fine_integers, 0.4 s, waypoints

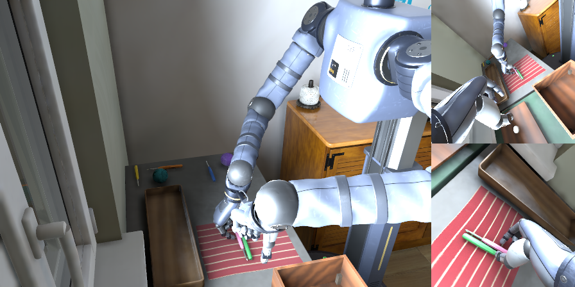R 413 38 24, -44 1 -90, 90 -7 -44, 10, tips 15 29 124, 15 63 126, 6 45 65, -10 42 57, -22 40 52. L 456 338 284, 0 0 -100, 2 100 0, 28, tips 15 -17 124, 15 -76 125, 6 -44 75, -10 -40 66, -21 -39 60. Base. Camera 663 846 842, -19 -84 -50, -97 23 -1
41301,3776,2414,-20449,-18961,4609,1042,1493,2859,12421,1530,6266,12564,650,4535,6546,-1007,4166,5741,-2173,3986,5222,45576,33823,28404,310,31386,-9,2803,1512,-1703,12441,1491,-7643,12529,608,-4370,7458,-965,-4019,6633,-2143,-3897,5951,0,0,0

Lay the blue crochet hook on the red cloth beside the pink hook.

41330,1592,7725,-20627,-19120,4350,2783,1503,1680,12421,1519,7649,12567,651,4350,7288,-1005,3875,6375,-2078,3873,5813,45565,33806,28419,309,31385,-6,2809,1524,-1648,12470,1475,-7656,12528,605,-4373,7469,-969,-3972,6568,-2128,-3902,5952,5,-1,3
